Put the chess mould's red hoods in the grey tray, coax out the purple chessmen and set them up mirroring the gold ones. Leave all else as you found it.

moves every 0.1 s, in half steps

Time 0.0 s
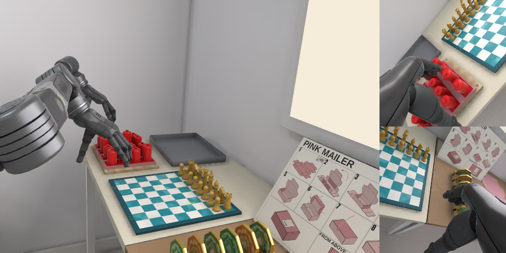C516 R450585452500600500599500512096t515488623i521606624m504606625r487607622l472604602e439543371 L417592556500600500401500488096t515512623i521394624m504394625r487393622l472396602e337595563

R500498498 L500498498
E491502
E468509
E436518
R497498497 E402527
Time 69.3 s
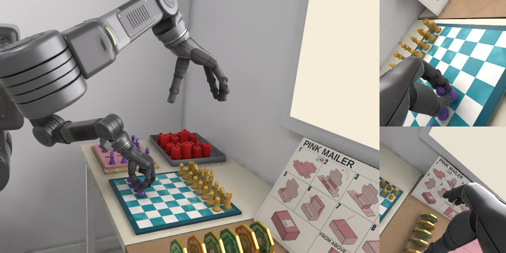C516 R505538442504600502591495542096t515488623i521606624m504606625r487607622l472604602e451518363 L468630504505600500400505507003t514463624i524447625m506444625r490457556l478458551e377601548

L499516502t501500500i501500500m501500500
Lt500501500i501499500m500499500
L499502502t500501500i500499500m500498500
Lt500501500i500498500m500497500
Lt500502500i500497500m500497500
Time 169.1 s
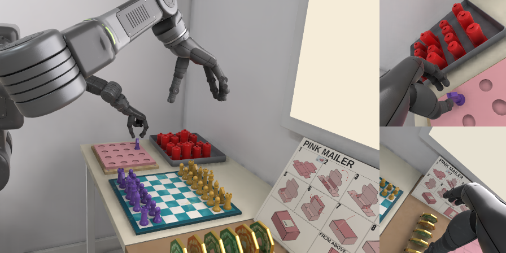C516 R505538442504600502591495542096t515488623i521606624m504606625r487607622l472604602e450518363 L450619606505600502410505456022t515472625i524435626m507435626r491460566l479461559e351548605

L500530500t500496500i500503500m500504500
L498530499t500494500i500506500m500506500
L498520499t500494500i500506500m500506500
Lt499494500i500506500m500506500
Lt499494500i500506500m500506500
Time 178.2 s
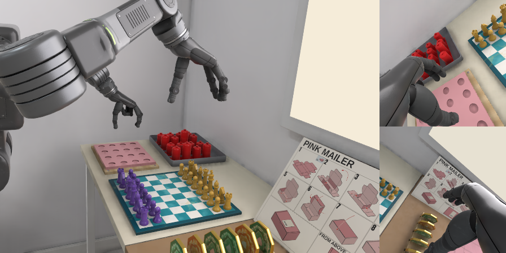C516 R505538442504600502591495542096t515488623i521606624m504606625r487607622l472604602e451518363 L445595565504600500410504456070t515496625i524411626m507411625r490460566l479461560e358548604

L502498481500502500500t500496500i500505500m500506500
L507500462t500491500i500510500m500511500e533506493
L512510440500504500500t500490500i500511500m500512500
L516520426500506500500t500490500i500512500m500512500
L517532411502506501500t500491500i500512500m500512500
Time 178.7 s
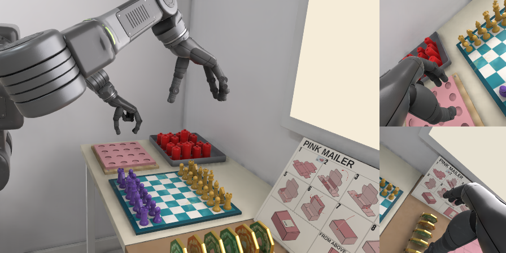C516 R505538442504600502591495542096t515488623i521606624m504606625r487607622l472604602e450518363 L448598552504600500409503460043t515484625i524426626m507427625r490460566l479461560e368552602

L518536404503506500500t500490500i500508500m500510500
L518538400501506498500t500489500i500506500m500505500e578548450
L517540401501506498500t500498499e575544445
L519540402501506498500t500492498i499507499m500505499r500500498l500500498e570544438
L518542404500506500500t500498500i500502500m500501500r499500500l500501500e561544433
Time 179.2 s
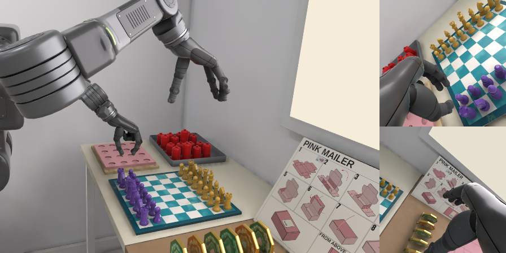C516 R506538442504600502591495542096t515488623i521606624m504606625r487607622l472604602e451518363 L453609526504600502407504465021t515472624i524437625m507436625r490460565l479461559e388565588

L516540413500506500500t500492499i499503499m500503499r500500499l500500499e551540436
L513538426t500500501i500498500m500498500r500500501l500500501e540534443
L508534448500504497500
L503528467m500498501
L500516484t500501500
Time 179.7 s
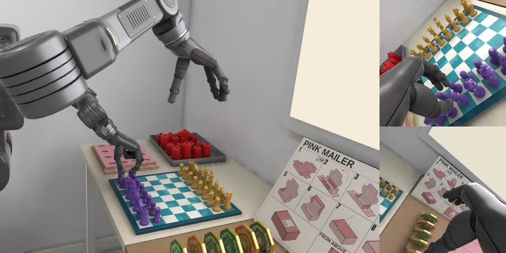C516 R506538442504600502591495542096t515488623i521606624m504606625r487607622l472604602e451518363 L456619510505600502405505468021t515471625i523435625m507434625r490460566l478461560e397573575

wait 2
L499498502
L499500502
L499510502
L499518502
L499522502
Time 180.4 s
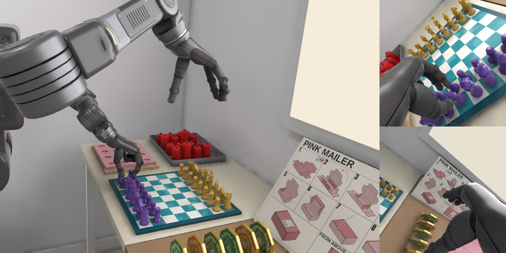C516 R506538442504600502591495542096t515488623i521606624m504606625r487607622l472604602e451518363 L457621510505600502405505468022t515472625i523435625m507434625r490460566l478461560e397574574

L498522499t500497500i500502500m500503500
L498520499t500494500i500504500m500505500
L499514502i500504500m500506500
L499508502t500495500i500505500m500506500
Lt500495500i500505500m500506500
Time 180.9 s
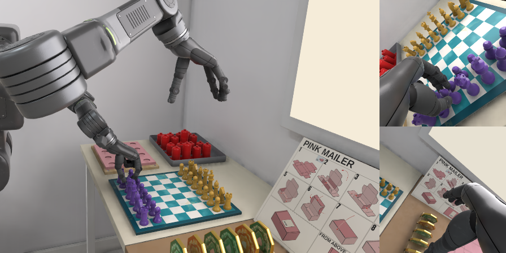C516 R506538442504600502591495542096t515488623i521606624m504606625r487607622l472604602e451518363 L457626510505600502405505468011t515466625i524440625m507440626r490460566l478461560e395576573

Lt500500499i500505500m500501500
Lt500500499i500505500
Lt500498499i500502500m500503499
Lt501490498i499502499m499505498r500500499l500500499
L497494500t502483495i499505497m499508496r500500497l501500497
